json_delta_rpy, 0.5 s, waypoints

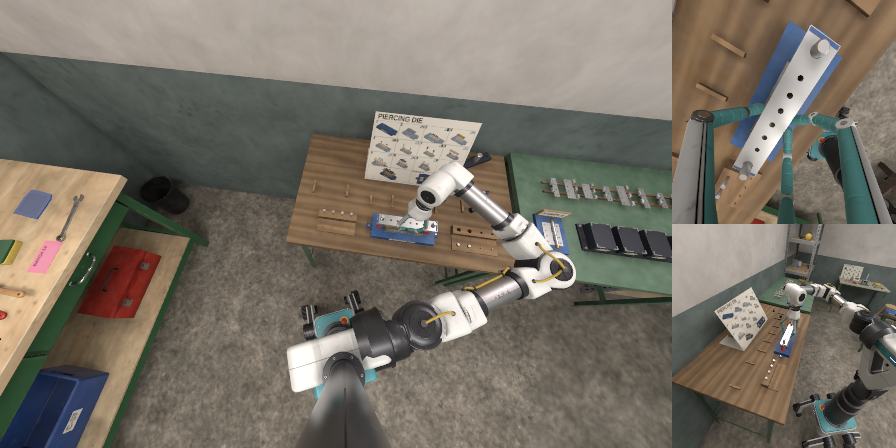R 384 -388 89, 1 -1 -100, -91 40 -1, 36, tips 0 -39 199, 8 14 196, -11 14 196. Base. Camera 134 -26 939, 36 -9 -93, -26 -97 -1

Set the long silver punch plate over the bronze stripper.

{"arm": {"position": {"x": 0.5, "y": -1.1, "z": 0.0}, "rotation": {"roll": -0.1, "pitch": -0.1, "yaw": 0.0}, "grip": 0.35, "thumb": {"thumb_x": 0.0, "thumb_y": -6.4, "thumb_z": 0.1}, "index": {"index_x": 22.6, "index_y": 6.4, "index_z": 2.0}, "middle": {"middle_x": -21.6, "middle_y": 7.3, "middle_z": 3.1}}, "base": {"forward": -0.1, "left": -0.1, "turn_left": 0.0}}
